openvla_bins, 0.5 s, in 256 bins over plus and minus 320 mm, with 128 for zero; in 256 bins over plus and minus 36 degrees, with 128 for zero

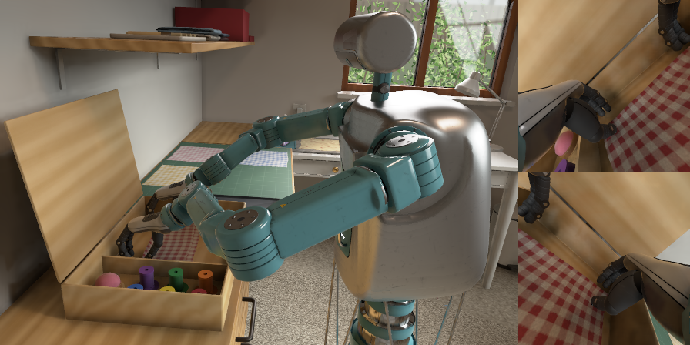R -278 140 1119, -30 90 32, -95 -30 -4, 28, tips 15 27 124, 24 69 126, 7 70 125. L -291 201 938, -30 90 33, 95 30 4, 26, tips 15 -26 124, 24 -67 125, 6 -68 125. Base. Camera 532, 4 -95 -32

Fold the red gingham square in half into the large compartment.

128 128 128 128 128 128 99 128 126 128 128 128 128 128 128 128 128 128 128 128 128 128 94 128 129 128 128 128 128 128 128 128 128 128 128
